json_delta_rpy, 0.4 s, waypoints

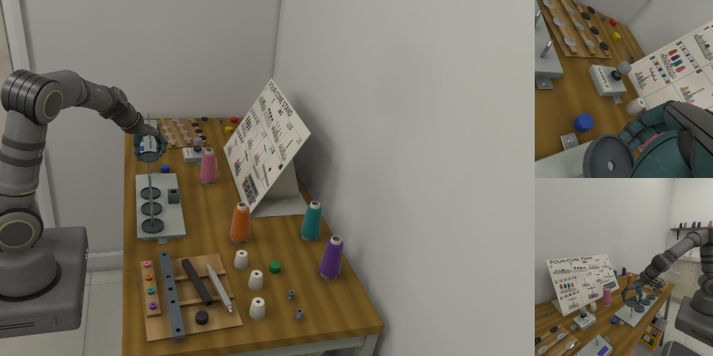R 344 366 100, 0 0 -100, 88 47 0, 50, tips 13 8 105, 18 71 105, 3 71 105. Base. Camera 315 -892 780, 26 82 -51, 97 -24 10

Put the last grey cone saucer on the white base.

{"arm": {"position": {"x": -1.9, "y": 0.1, "z": -4.3}, "rotation": {"roll": -0.2, "pitch": 0.0, "yaw": -0.5}, "grip": 0.44, "thumb": {"thumb_x": 1.0, "thumb_y": 17.0, "thumb_z": -2.0}, "index": {"index_x": -1.0, "index_y": -10.0, "index_z": -1.0}, "middle": {"middle_x": 0.5, "middle_y": -6.5, "middle_z": -0.9}}, "base": {"forward": 0.1, "left": 0.0, "turn_left": 0.0}}
